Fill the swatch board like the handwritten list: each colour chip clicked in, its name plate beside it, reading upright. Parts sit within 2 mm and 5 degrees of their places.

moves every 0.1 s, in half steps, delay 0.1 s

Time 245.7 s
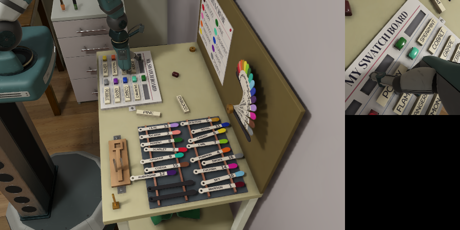C548 R455704501496580560506560420000t575531612i520542619m505540564e429562473

R497490500
R497482498t499501500
R500478490500494500500t497503501
R506478479500486500500t493507502
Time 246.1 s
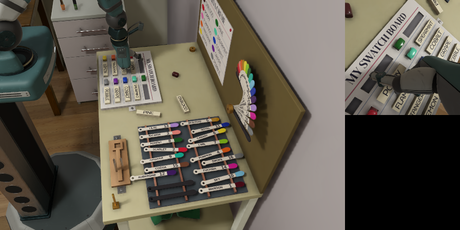C548 R455701501496580560506560420000t574532612i520543619m505540564e428560473

R516486457499468502500t492508502
R526494431500448500500t493507502i500499500
R535500408500436500500t495504501
R540500391500430500500t497503500
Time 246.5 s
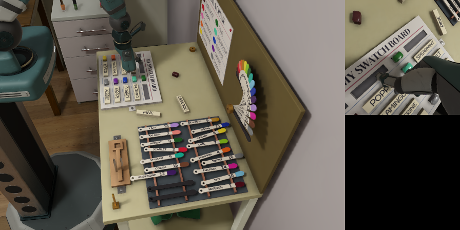C548 R459699487476580555532560427000t565541615i520542619m505540564e432557462

R542500385500428500500
R544500387500426500500t499501500
R544500389500426500500
R547500392500428500500
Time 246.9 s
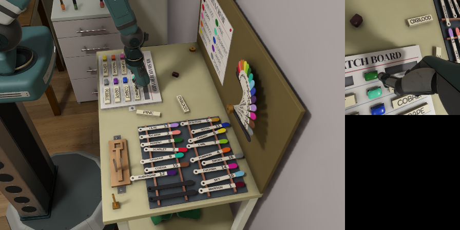C548 R466699465453580538561560449000t563542614i520542619m505540564e438558450

R546500393500438500500
R542500395500452500500
R534500405500470500500
R529502418500486500500
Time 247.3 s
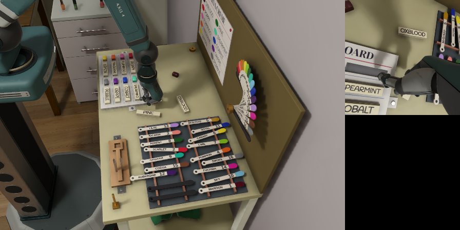C548 R476699440442580516577560478000t563542614i520542619m505540564e443561434

R520502442
R512502466
R504502485
hold
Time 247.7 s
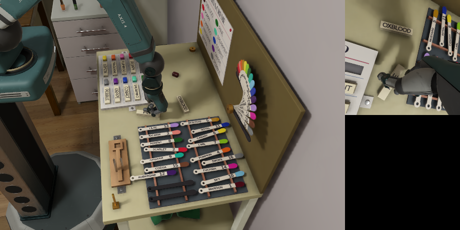C548 R479699431441580515577561480000t563542614i520542619m505540564e445562428

hold
R500500500
Ri500503501
hold
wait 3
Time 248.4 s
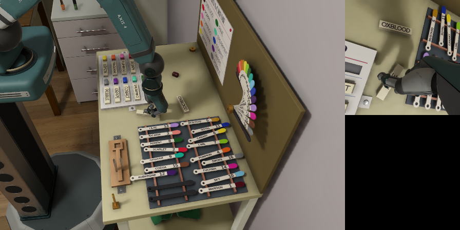C548 R479700431441580515577560480000t563542614i520545620m505540564e445563428

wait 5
R500508500t501498500
R500516497
R500522497
R498526499
R497524500
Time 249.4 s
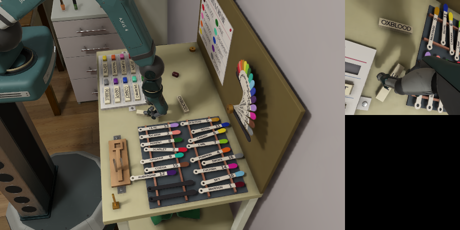C548 R479703431441580515577560480000t564541614i520545620m505540564e447565428

R500518500
R500508500
hold
hold
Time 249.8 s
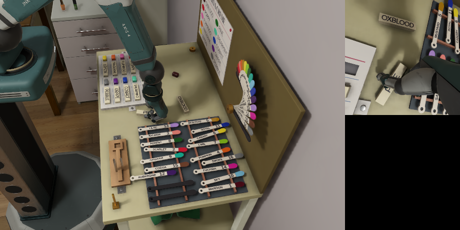C548 R479706431441580515577560480000t564541614i520545620m505540564e448567428

hold
Rt491510500
hold
Rt491509500
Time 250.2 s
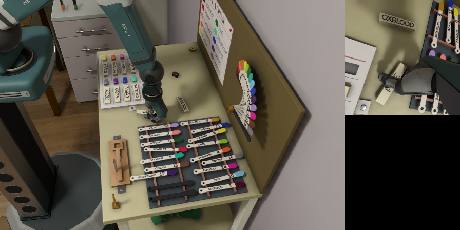C548 R479706431442580515577560480000t559545615i520545620m505540564e448567428

Rt492507500
Rt492505500
Rt493505500
Rt493505500i501501500
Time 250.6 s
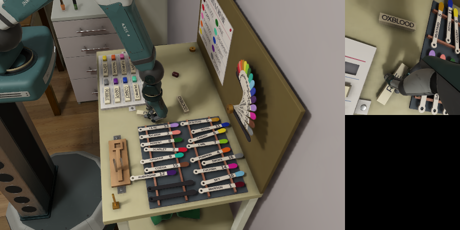C548 R479706431442580515577560480000t551552615i520545620m505540564e448567428

Rt493505500i501502500
Rt493504501
Rt494502501
Rt494501501
hold
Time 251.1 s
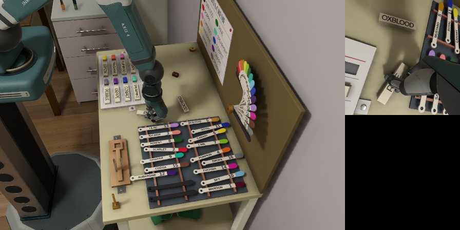C548 R479706431442580515577560480000t552552615i521546620m505540564e448567428

R500500500
R500492500
R500480500
R499468504500504500500
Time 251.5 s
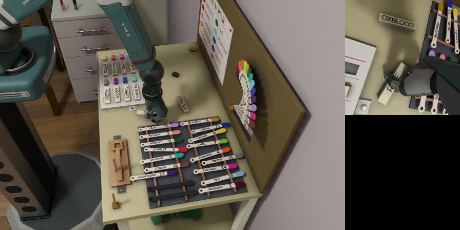C548 R479705431442580515577560480000t552551615i521547620m505540564e448567428

R496460512500512500500
R490464525500530500500
R486474537500546500500
R482486549500558500500
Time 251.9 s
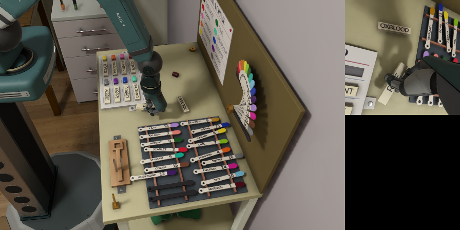C548 R478698434444580521575560472000t552551615i521547620m505540564e443561429

R481496556500566500500
R480500561500568500500
R482500562500568500500
R482500565500570500500
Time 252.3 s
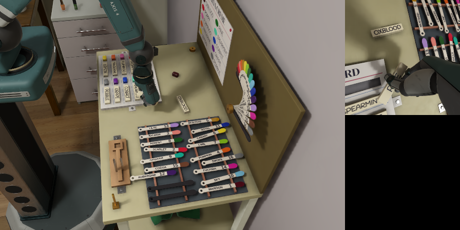C548 R474697448462580546551560439000t552551615i521547620m505540564e439557438

R483500563500570500500
R486500560500564500500
R489500553500554500500
R493508535502538501500
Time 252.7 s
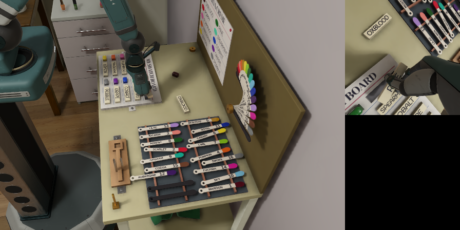C548 R472697461488580559517560422000t552551615i521547620m505540564e436556446

R496518518500522500500
R499522507500510500500
R500520503
R500512500
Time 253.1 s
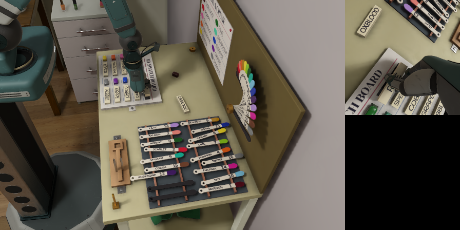C548 R471700465496580560505560420000t552551615i521547620m505540564e438558448

hold
hold
hold
R498506499500504500500
R497512498500506500500
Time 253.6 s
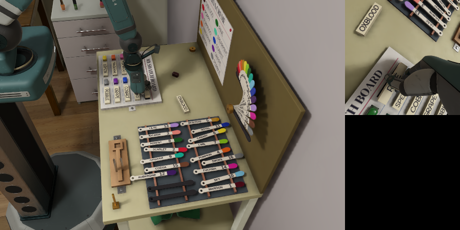C548 R471701465496580560505560420000t552551615i521547620m505540564e439559449

R498512499500506500500
R500508500
R499506502
R499508502
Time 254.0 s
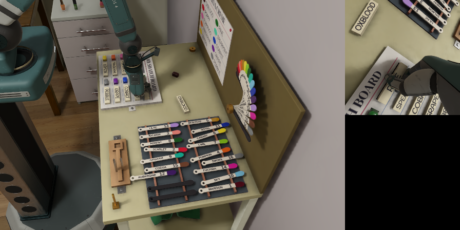C548 R471703465498580560503560420000t552551615i521547620m505540564e441560449

R502506501
hold
R502504504
R502502504
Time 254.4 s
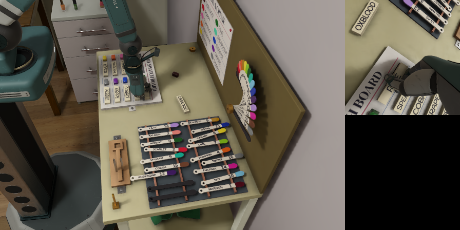C548 R471704465499580560503560420000t552551615i521546619m505540564e441561449

hold
R498500499
hold
hold
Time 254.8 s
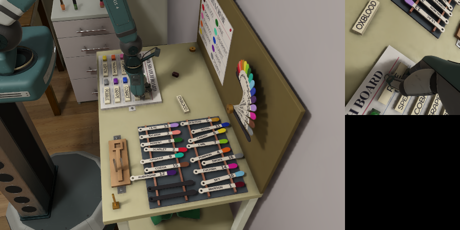C548 R471704465498580560503560420000t552551615i521547620m505540564e441561449

hold
Rt505489502
Rt503489503
Rt502489504
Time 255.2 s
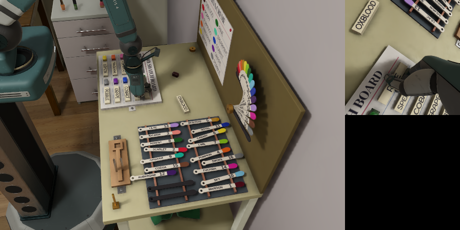C548 R471704465498580560503560420000t554547616i521547620m505540564e441561449

Rt504489502
Rt507490500
Rt508493499
Rt508497497
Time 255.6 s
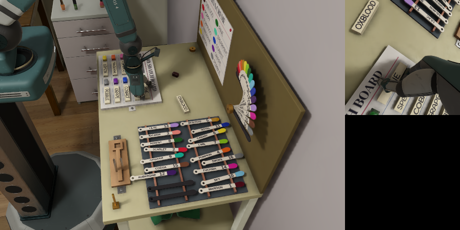C548 R471704465498580560503560420000t558534619i521547620m505540564e441561449

Rt508499497
Rt508500496
Rt508501496
Rt507501496
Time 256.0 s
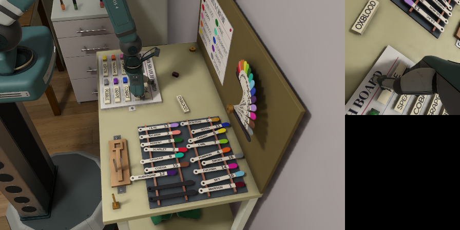C548 R471704465498580560503560420000t569531615i521547620m505540564e441561449

hold
Rt503500498
R498500499
R496496499
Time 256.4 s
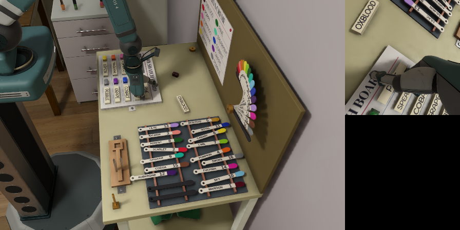C548 R471704465498580560503560420000t576532611i521547620m505540564e441561449

R496488499
R501482498t497503502
R511478493500494500500t492506503
R526478487500490500500t490508503
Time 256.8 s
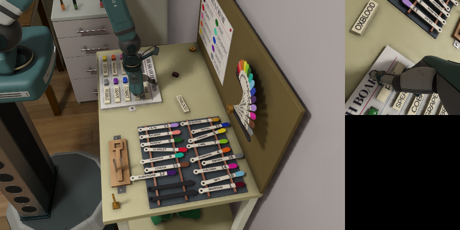C548 R471702465498580560503560420000t575534612i521547620m505540564e439559448

R551486474500482500500t491506502
R577494464500478500500t494504501
R590500457500478500500t497503501
R594500455500482500500t498502500
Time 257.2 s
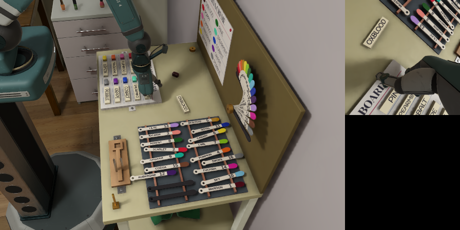C548 R481699460491580560512560421000t565541614i521547620m505540564e441560444

R593500456500488500500t499501500
R589502458
R572504467
R547502479
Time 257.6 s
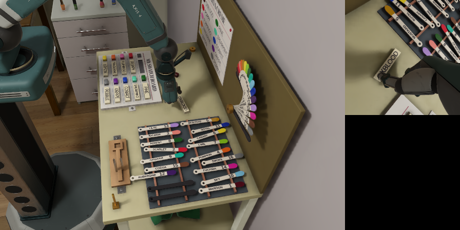C548 R500699451485580558519560422000t563542614i521547620m505540564e448567438

R523500490
hold
hold
R500500500
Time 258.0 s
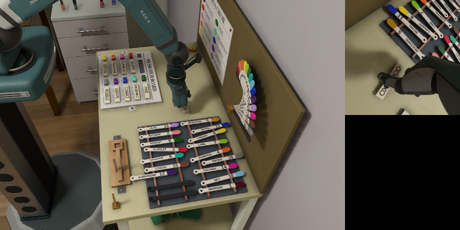C548 R506700448485580558519560422000t563542614i521547620m505540564e451570436

R500502500t501498500
R500508500
R500514500
R500522500
R500528500
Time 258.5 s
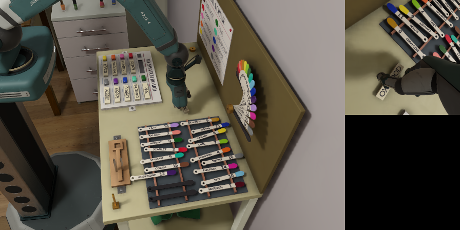C548 R506701448486580558519560422000t564541614i521547620m505540564e452571436

R500524500
R500516500
hold
R500502500
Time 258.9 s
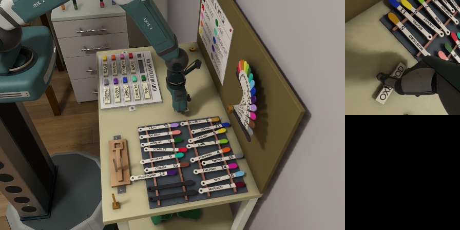C548 R506706448486580558519560422000t564541614i521547620m505540564e454575436

R500500500
hold
Rt492508501
Rt491510501
Rt491510500
Rt492506500
